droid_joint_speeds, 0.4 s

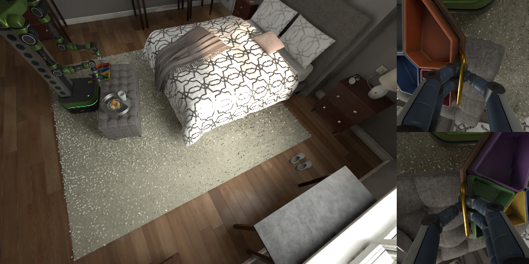R joints -11 -6 102 -25 -100 -83, 421 -168 551, 0 26 -97, 0 97 26, 0, tips 0 -1 143, 12 1 144, -12 -1 145. L joints -10 -6 102 -25 -100 -84, 421 171 551, 0 -26 -97, 0 97 -26, 0, tips 0 1 143, 12 0 144, -12 2 145. Torso joints 410. Base. Camera 1119 -1935 2152, 19 45 -87, 97 -23 9

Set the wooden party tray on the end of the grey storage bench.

[0.00, 0.00, 0.03, 0.00, -0.03, -0.01, 1.00, 0.000, 0.000, 0.000, 0.000, 0.000, 0.000, 0.000, 0.000, 0.000, 0.00, 0.00, 0.03, 0.00, -0.03, -0.01, 1.00, 0.000, 0.000, 0.000, 0.000, 0.000, 0.000, 0.000, 0.000, 0.000, -0.037, 0.000, 0.000, 0.000]
